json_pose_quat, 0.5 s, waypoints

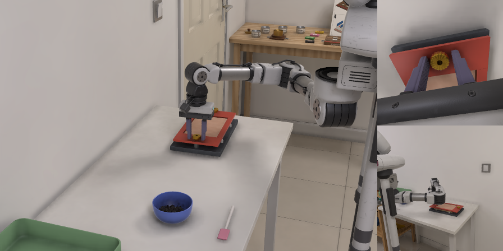R 688 -79 62, 0 0 -100, 100 8 0, 38. Base. Camera 182 1476 825, 30 -86 -41, -95 -33 0
{"arm": {"position": [0.688, -0.079, 0.062], "rotation": [0.000, 0.678, 0.735, 0.000], "gripper": 0.038}, "base": [0.000, 0.000, 0.000]}

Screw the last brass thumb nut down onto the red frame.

{"arm": {"position": [0.688, -0.079, 0.063], "rotation": [0.000, 0.519, 0.855, 0.000], "gripper": 0.000}}
